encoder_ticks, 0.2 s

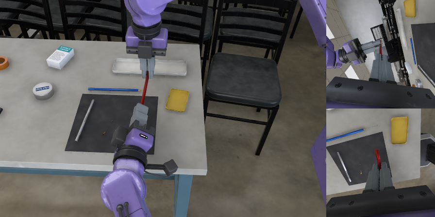R joints 149 38 22 92 -21 -86 -46, 528 -330 158, 0 0 -100, -100 0 0, 6. L joints 76 15 90 77 7 -33 -33, 528 -197 150, 0 -100 -1, 49 1 -87, 2. Torso joints 705. Camera 434 296 693, 6 -68 -73, -100 -10 1
3746,2482,2295,3095,1815,1070,1527,6,2918,2218,3076,2921,2123,1676,1672,2,705

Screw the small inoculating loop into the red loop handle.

3747,2482,2295,3094,1817,1067,1527,0,2852,2214,3165,2925,1948,1670,1344,0,704
